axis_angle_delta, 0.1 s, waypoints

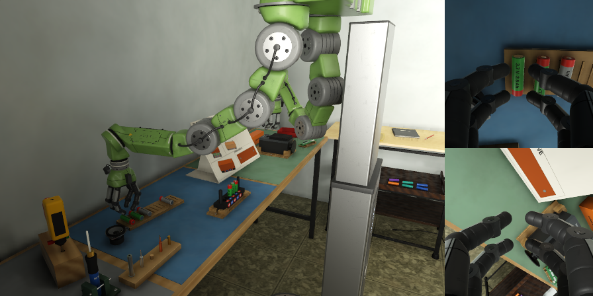R 358 -433 216, 26 -22 -94, 72 -61 34, 14, tips 18 -15 147, 18 15 146, -18 15 147, -18 -15 146. L 581 318 65, 0 0 -100, -15 -99 0, 20, tips 19 18 147, 18 -18 147, -18 -18 146, -18 18 147. Base. Camera -221 1023 599, 48 -82 -30, -87 -50 -2

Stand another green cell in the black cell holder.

right position: 0.0 0.0 0.0; rotation: 0.99 -0.10 -0.10 0.6; gripper: 1.4; thumb: 0.0 0.0 0.0; index: 0.0 0.0 0.0; middle: 0.0 0.0 0.0; ring: 0.0 0.0 0.0
left position: 0.0 0.1 -3.0; rotation: -0.10 0.99 0.14 0.1; gripper: 2.0; thumb: 0.0 0.0 0.0; index: 0.0 0.0 0.1; middle: 0.0 0.0 0.1; ring: 0.0 0.1 0.0
base: 0.0 0.0 0.0
